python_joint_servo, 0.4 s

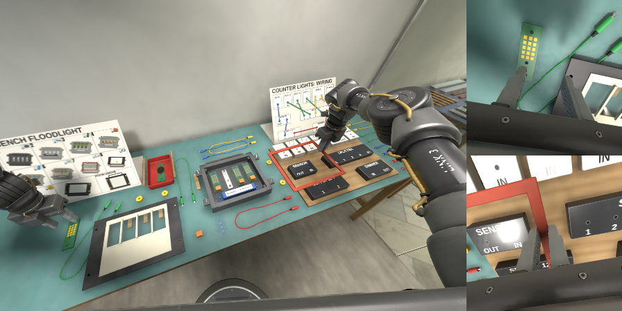R joints 92 23 -133 35 -64 35 -88, 665 -444 975, 0 0 -100, 30 -95 0, 13. L joints 101 78 -122 102 -68 -2 -50, 382 565 953, 0 -1 -100, 30 -95 0, 48. Torso joints 839. Base. Camera 129 -4 1534, 67 -3 -74, -5 -100 0
right.servo_j([1.601, 0.409, -2.328, 0.609, -1.112, 0.604, -1.540])
right.gripper.move(0.013)
left.servo_j([1.757, 1.367, -2.135, 1.775, -1.187, -0.034, -0.879])
left.gripper.move(0.048)
torso.move(0.839)
base.move(0.000, 0.000, 0.000)

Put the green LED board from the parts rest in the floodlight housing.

right.servo_j([1.602, 0.410, -2.328, 0.610, -1.113, 0.607, -1.541])
right.gripper.move(0.000)
left.servo_j([1.678, 1.387, -2.154, 1.687, -1.095, -0.035, -0.979])
